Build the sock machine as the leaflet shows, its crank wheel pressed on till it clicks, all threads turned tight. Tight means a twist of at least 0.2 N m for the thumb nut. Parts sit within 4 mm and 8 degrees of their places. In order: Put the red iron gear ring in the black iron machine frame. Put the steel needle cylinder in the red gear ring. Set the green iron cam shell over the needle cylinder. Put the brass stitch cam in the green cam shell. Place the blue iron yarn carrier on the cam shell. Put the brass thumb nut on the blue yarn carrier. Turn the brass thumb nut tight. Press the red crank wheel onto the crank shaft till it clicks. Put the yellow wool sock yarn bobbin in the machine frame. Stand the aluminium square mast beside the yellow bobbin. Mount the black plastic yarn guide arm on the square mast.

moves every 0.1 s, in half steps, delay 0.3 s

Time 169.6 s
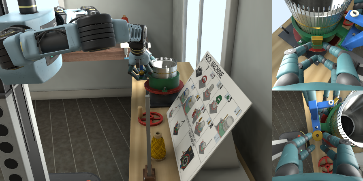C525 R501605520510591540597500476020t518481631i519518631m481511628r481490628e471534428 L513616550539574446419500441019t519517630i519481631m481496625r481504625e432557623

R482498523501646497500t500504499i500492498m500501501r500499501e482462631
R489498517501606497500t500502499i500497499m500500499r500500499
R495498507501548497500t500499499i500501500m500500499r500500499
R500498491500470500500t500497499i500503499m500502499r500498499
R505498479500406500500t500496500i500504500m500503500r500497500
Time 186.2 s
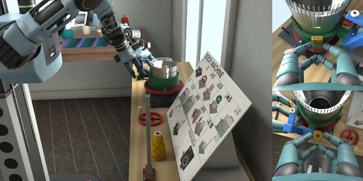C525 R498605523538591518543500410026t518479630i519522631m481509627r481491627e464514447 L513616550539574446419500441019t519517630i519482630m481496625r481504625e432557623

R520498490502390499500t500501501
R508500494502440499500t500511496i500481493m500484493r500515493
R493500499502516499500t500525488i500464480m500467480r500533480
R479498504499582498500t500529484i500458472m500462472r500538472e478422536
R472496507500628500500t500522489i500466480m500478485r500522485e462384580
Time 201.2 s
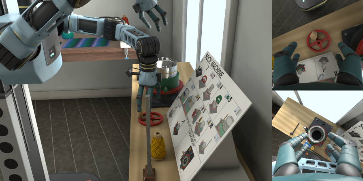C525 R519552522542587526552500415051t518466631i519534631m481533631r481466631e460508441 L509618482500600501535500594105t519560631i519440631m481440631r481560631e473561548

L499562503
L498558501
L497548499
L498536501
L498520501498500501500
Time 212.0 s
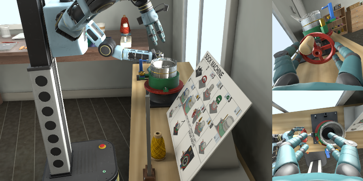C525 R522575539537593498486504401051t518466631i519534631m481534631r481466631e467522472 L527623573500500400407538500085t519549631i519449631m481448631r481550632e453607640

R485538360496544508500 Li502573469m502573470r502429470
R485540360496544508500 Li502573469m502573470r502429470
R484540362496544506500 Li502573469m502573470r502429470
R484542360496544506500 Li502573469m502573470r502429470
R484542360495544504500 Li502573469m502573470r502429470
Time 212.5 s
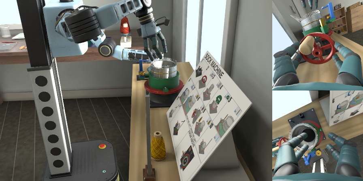C525 R520583510530595488456503410051t518466631i519534631m481534631r481466631e455542459 L527623573500500400407538500085t519549631i519449631m481448631r481550632e452607640

R484542360494544502500 Li502573469m502573470r502429470
R484544360492542501500 Li502573469m502573470r502429470
R484544362491542499500 Li502573469m502573470r502429470
R484544360491542499500 Li502573469m502573470r502429470
R484546360491544497500 Li502573469m502573470r502429470
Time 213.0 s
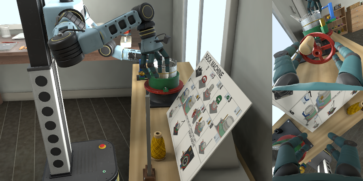C525 R517592482522595479431500428051t518466631i519534631m481534631r481466631e441558455 L527623573500500400407538500085t519549631i519449631m481448631r481550632e452607640

R484546362490544495500 Li502573469m502573470r502429470
R484548362489544493500 Li502573469m502573470r503429470
R484546362489542493500 Li502573469m502573470r503429470
R484544368489540493500 Li502573469m503573470r503429470
R485538385490534495500e496504501 Li502573469m503573470r503429470
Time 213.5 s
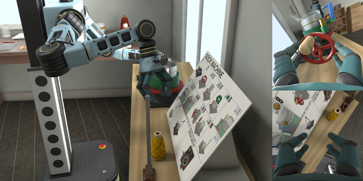C525 R514602453516593468412499452051t518466631i519534631m481534631r481466631e431563456 L527623573500500400407538500085t519549631i519449631m481448631r481550632e453607640

R487530410492528496500 Li503573469m503573470r503429470
R491516446 Li503573469m503573470r503429470
R494506475 Li503573469m503573470r503429470
R496500493497502499500 Li503573469m503573470r503429470
R497498499 Li503573469m503573470r503429470
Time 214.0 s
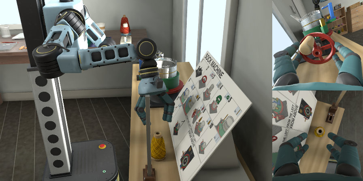C525 R512610431511591461404500473051t518466631i519534631m481534631r481466631e429564456 L527623573500500400407538500085t519549631i519449631m481448631r481550632e453606640

R498498501 Li503573469m503573470r503429470
Li503573469m503573470r503429470
Li503573469m503573470r503429470
L499498503i503573469m503573470r503429470
R499496503 L499498504i503573469m503573470r503429470
Li503573469m503573470r503429470
Li503573469m503573470r503429470
Li503573469m503573470r503429470
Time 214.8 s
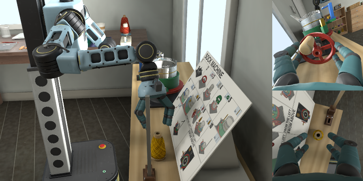C525 R512610429511591460403500474051t518466631i519534631m481534631r481466631e429564456 L527623573500500400407538500085t519549631i519449631m481448631r481550632e453606640

Li503573469m503573470r503429470
Li503573469m503573470r503429470
Li503573469m503573470r503429470
L497498499i503573469m503573470r503429470
L496500493i503573469m503573470r503429470
L496500489i503573469m503573470r503429470
L496500487i503573469m503573470r503429470
L496498487501498502500i503573469m503573470r503429470
L496498487i503573469m503573470r503429470
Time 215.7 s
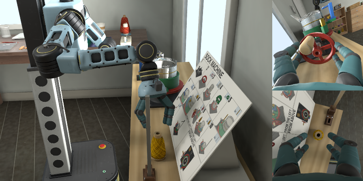C525 R512610430511591460403500474051t518466631i519534631m481534631r481466631e429564456 L527623573500500400407538500085t519549631i519449631m481448631r481550632e453606639

L496500489i503573469m503573470r503429470
L497500490i503573469m503573470r503429470
L498498492i503573469m503573470r503429470
L498498492i503573469m503573470r503429470
L498498492t499447486i503573469m503573470r503429470
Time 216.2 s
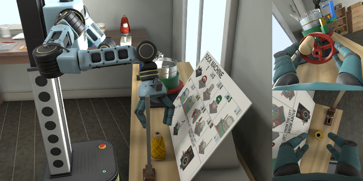C525 R512610430511591460403500474051t518466631i519534631m481534631r481466631e429564456 L526623570501501400407537499085t519549631i519449631m481448631r481550632e452606638

L497498490i503572469m503573470r503429470
L497498490i503572469m503573470r503429470
L498496488i503572469m503573470r503429470
L498498486i503572469m503573470r503429470
L498498486i503572469m503573470r503429470
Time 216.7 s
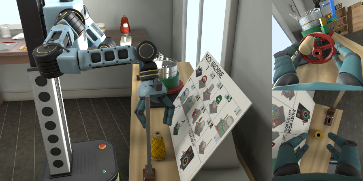C525 R512610430511591460403500474051t518466631i519534631m481534631r481466631e429564456 L526624568501501400407537499085t519549631i519449631m481448631r481550632e452606637

L497498490i503572469m503573470r503429470
Li503572469m503573470r503429470
Li503572469m503573470r503429470
Li503572469m503573470r503429470
Li503572469m503573470r503429470
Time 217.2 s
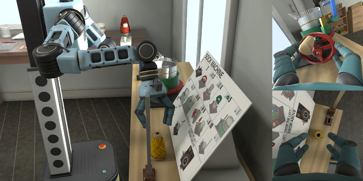C525 R512610430511591460403500474051t518466631i519534631m481534631r481466631e429564456 L526624566501501400407537499085t519549631i519449631m481448631r481550632e453606636

Li503572469m503573470r503429470
L497498497i503572469m503573470r503430470
L498498492i503572469m503573470r503430470
L498496488i503572469m503573470r503430470
L497496484i503572469m503573469r503430470
L498496480i503572469m503573469r503430470
L498496475i503572469m503572470r503430470
R497500499 L497496472t500449487i500573469m500573470r500428470
L498496467
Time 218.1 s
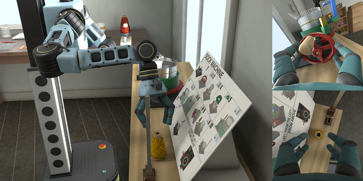C525 R512609430511591459403500474051t518466631i519534631m481534631r481466631e430564456 L527624565501501400407537499085t519549631i519449631m481448631r481550632e453606636

L497496465
L497496465
hold
hold
L498496473
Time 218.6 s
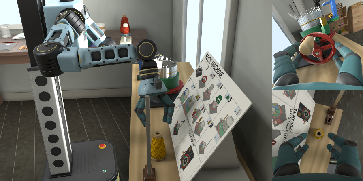C525 R512609431511591459403500474051t518466631i519534631m481534631r481466631e430564456 L527624565501501400407537499084t520550631i519449631m481449631r481550632e453606636

L496496482
L496496489
L496496495
L496496501
L498496507
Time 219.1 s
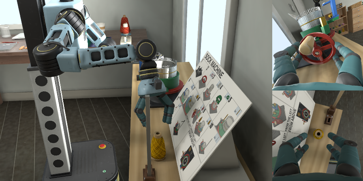C525 R512609430511591459403500474051t518466631i519534631m481534631r481466631e429564456 L527624565501501400407537499085t520549631i519449631m481449631r481550632e453606636

L498496507
hold
hold
L497498503t499460493i500560484m500560484r500441484
L498498501t500486500i500522500m500522500r500478500
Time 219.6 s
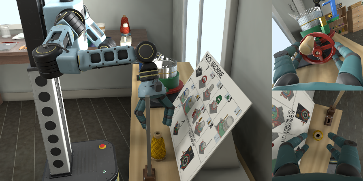C525 R512610429511591460403500474051t518466631i519534631m481534631r481466631e429564456 L527624565501501400407537499085t520549631i519449631m481449631r481550632e453606636

L498498501t500501500i500499500m500499500r500501500
Lt500503500i500497500m500497500r500503500
Lt500505500i500495500m500495500r500505500
Lt500508500i500494500m500493500r500507500
Lt499506500m500495500r500507500
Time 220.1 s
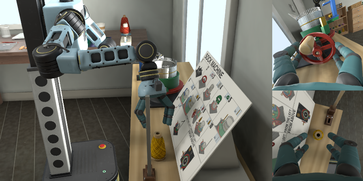C525 R512610430511591460403500474051t518466631i519534631m481534631r481466631e429564456 L527624565501501400407537499090t519552631i519446631m481446631r481553631e453606636

Lt499503500i500499500m500499500r500502499
R498510501 L496498514
R497534497 L497498537t500499501
R496556493498500501500 L497498560
R498566488 L497500573
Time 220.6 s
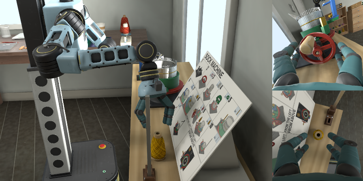C525 R512610430511591460403500474051t518466631i519534631m481534631r481466631e429564456 L527624566501501400407537499102t519559631i519441631m481441631r481558631e453606637

R499568485 L497500573e494504527
R501566483e516484497 L498500570
R501560483e518480496 L497500554
R500546487e518478496 L496500533
R500530494 L496498514
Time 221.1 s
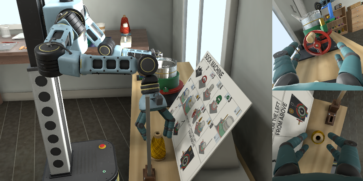C525 R512623427510591459403499474051t518466631i519534631m481534631r481466631e431563455 L526623579501501400407537499100t519558631i519442631m481442631r481558631e451607643

hold
hold
hold
Rt500512500i500488500m500488500r500512500
hold
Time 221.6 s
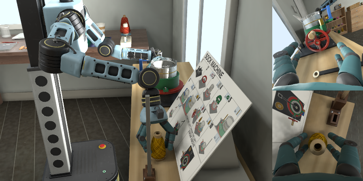C525 R513630425511591459403500474051t518466631i519534631m481534631r481466631e433560455 L526623583501501400407537499100t519558631i519442631m481442631r481558631e451608645

Rt500513500i500488500m500488500r500512500
Rt500512500i500488500m500491500r500512500
Rt500504499i500496499m500494499r500504499
Rt500509496i500486495m500482494r500514495
Rt500516492i500477489m500471487r500524489
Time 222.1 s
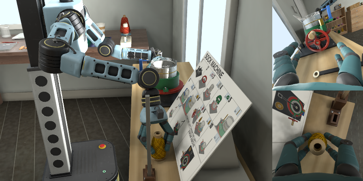C525 R513630425511591459403500474027t519479632i519522631m481525632r481477631e433560455 L526623583501501400407537499100t519558631i519442631m481442631r481558631e451608645

Rt500513495i500482493m500476491r500519493
Ri500483493m500477491r500519493
Ri500483493m500477491r500520492
Ri500482493m500476491
Rm500475490r500521491
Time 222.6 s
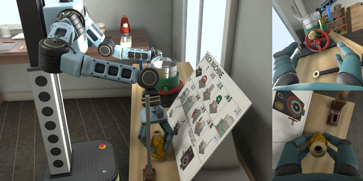C525 R513630425511591459403500474022t519481630i519519630m481523631r481479630e433560455 L526623583501501400407537499100t519558631i519442631m481442631r481558631e451608645

Rt499512495i500481492r500522491
Rm500474489
R498494501t499513495i500480491r500523491 L499494503499500496500
R499474504m500473488 L504470501504498480500
R501448510i500479491r500524490e497492499 L511440501510496461500
R507416529500502500500t500514495m500472488 L515420499515496444500
R516392548500504500500i500478491r500525489 L515416501519496435500
R524374566t500516494i500477489m500471487r500527488 L515428501520500432500
R527366577500506500500 L514444504521502434500
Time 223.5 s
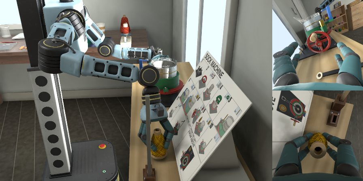C525 R513625426511591459403500474021t519481630i519518630m481522631r481479630e432559455 L528618583503504400413549500100t519558631i519442631m481442631r481558631e450608646

R532372592500506500500t499515494 L513464506521506436500
R537382608500506500500 L513478508521508436500
R544404622500508500500 L514492510523510436500
R551424635501508502500 L514496510525512435500
R554448646501510502500 L511500509526512437500e513488506
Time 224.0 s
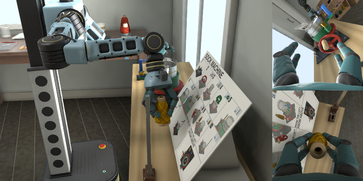C525 R518600440510591459403500477020t519482630i519518630m481522631r481479630e438555455 L531606583506517402444582511100t519558631i519442631m481442631r481558631e453605650

R554464653501510502500e607442538 L511500509526512437500
R555472655500510500500 L510500511526512437500
R555476655500510500500 L512500511526512437500
R555476655500508500500 L510498511526514437500
R556480656500508500500 L511500509526516437500
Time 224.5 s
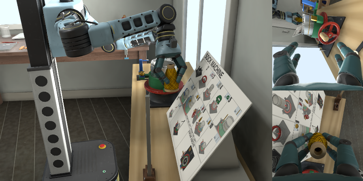C525 R529587469507591458401500483020t519482630i519518630m481522631r481479630e459545461 L534606585509531405488595530100t519558631i519442631m481442631r481558631e456603652

R556480656502508499500 L511500509526516439500
R556482656502510499500 L511500509526518439500
R556484656501510497500 L509500510527520441500
R556494656501510497500e582474635 L509500510527522441500
R552518651499508498500i501477490m501471486r501528487e571488639 L512500511529524442500
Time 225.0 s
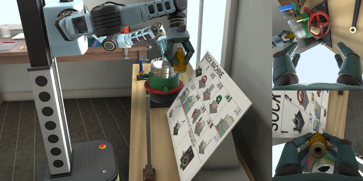C525 R541583500504590458401499490020t519482630i519518630m481522631r481479630e481536478 L537607587516543411534582546100t519558631i519442631m481442631r481558631e457601655

R549544644499508498500e561508642 L512500511529524442500
R544578629501506497500e554536634 L511500509530526444500
R539604611501506497500e542556623 L511500509531528446500
R533618594501504497500e531566614 L511500509533528447500
R528618579501504497500 L511500509533530447500
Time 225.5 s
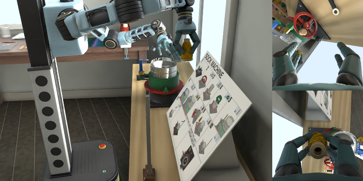C525 R552586531500590457400499497020t519482630i519518630m481522631r481479630e496535506 L540607589522553418571550550100t519558631i519442631m481442631r481558631e459598658

R519600557 L511500507534530449500
R511578534 L511500507536532450500
R502548514 L511500507537532452500
Rt499514495i501478490m501471486r501528487 L511500507537534452500
R498506501499500498500i501478490m501471486r501528487 L511500507538536454500e515482499
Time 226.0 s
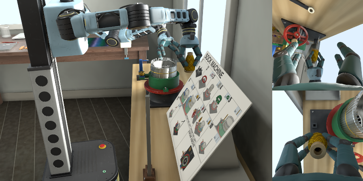C525 R559608548499590457400499500020t519482630i519518630m481522631r481479630e500547525 L543608591527562426592507539100t519558631i519442631m481442631r481558631e461595660

Ri501478490m501471486r501528487 L511500507538536454500
Ri501478490m501471486r501528487 L511500507538538456500
Ri501478490m501471486r501528487 L513500506539538458500
Ri501478490m501471486r501528487 L513500508539540460500
Ri501478490m501471486r501528487 L513500508540540462500
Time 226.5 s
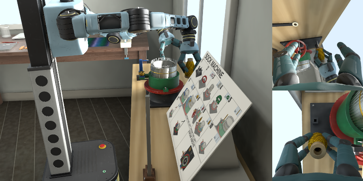C525 R560613549500590457400500500020t519481630i519518630m481522631r481479630e500549526 L546608593532571437594468511100t519558631i519442631m481442631r481558631e464591661

Ri501478490m501471486r501528487 L511502509541542464500
Ri501478490m501471486r501528487 L511502509541542464500
Ri501478490m501471486r501528486 L511500509541544465500
Ri502478490m501471486r501528486 L511500509540544468500
Ri502478491m501471486r501528487 L511500507543546469500
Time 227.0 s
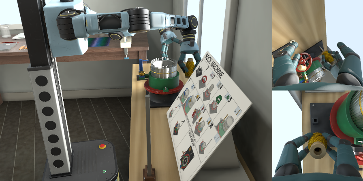C525 R560613549500590457400500500020t519481630i519518630m481522631r481479630e500549526 L550609595536578448579445472100t519558631i519442631m481442631r481558631e467585662

Ri502478490m502471486r502528487 L511502507543546471500
Ri502478490m502471486r502528487 L513500506544546473500
Ri502478490m502471486r502528487 L511500507544546475500
Ri502478490m502471486r502528487 L513500506545546477500
Ri502478490m502471486r502528487 L511500507545546477500
